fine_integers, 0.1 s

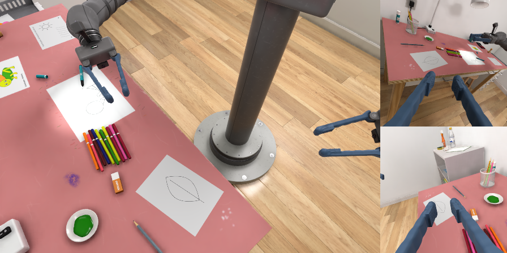R 575 -224 207, 47 84 -27, 86 -50 -6, 28. L 429 283 203, 50 -80 -32, -76 -59 29, 35. Camera 842 165 696, -48 -29 -83, -53 85 1
57547,-22362,20726,-18302,-10024,-13442,2784,42931,28255,20282,19706,-7228,11891,3462

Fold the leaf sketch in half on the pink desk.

60149,-19390,18214,-18567,-10944,-12677,2784,43436,27149,18471,21107,-5027,11133,3462
